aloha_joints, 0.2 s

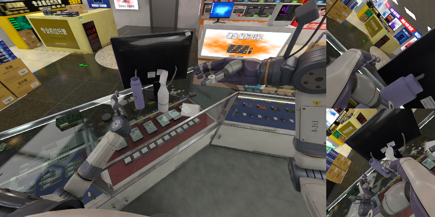R joints 53 28 -19 124 -105 81 -88, 465 -26 1383, -19 92 -34, 97 13 -19, 96, tips 15 -12 123, 21 106 124, 4 106 125, -13 107 122, -28 104 102. L joints 4 25 -12 111 -48 -50 154, 614 338 1132, 99 -16 -3, -16 -99 -3, 96, tips 15 12 123, 21 -106 124, 4 -106 125, -13 -107 122, -28 -104 102. Torso joints 850. Head 12 45. Camera 129 17 1564, 69 15 -71, 21 -98 0
[0.063, 0.430, -0.203, 1.933, -0.830, -0.871, 2.683, 1.00, 0.015, 0.012, 0.123, 0.021, -0.106, 0.124, 0.004, -0.106, 0.125, -0.013, -0.107, 0.122, -0.028, -0.104, 0.102, 0.929, 0.488, -0.326, 2.168, -1.838, 1.418, -1.536, 1.00, 0.015, -0.012, 0.123, 0.021, 0.106, 0.124, 0.004, 0.106, 0.125, -0.013, 0.107, 0.122, -0.028, 0.104, 0.102, 0.850, 0.211, 0.785]

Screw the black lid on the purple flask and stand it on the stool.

[0.081, 0.391, -0.178, 1.856, -0.802, -0.776, 2.666, 1.00, 0.015, 0.012, 0.123, 0.021, -0.106, 0.124, 0.004, -0.106, 0.125, -0.013, -0.107, 0.122, -0.028, -0.104, 0.102, 0.929, 0.488, -0.327, 2.168, -1.838, 1.418, -1.535, 1.00, 0.015, -0.012, 0.123, 0.021, 0.106, 0.124, 0.004, 0.106, 0.125, -0.013, 0.107, 0.122, -0.028, 0.104, 0.102, 0.850, 0.212, 0.785]
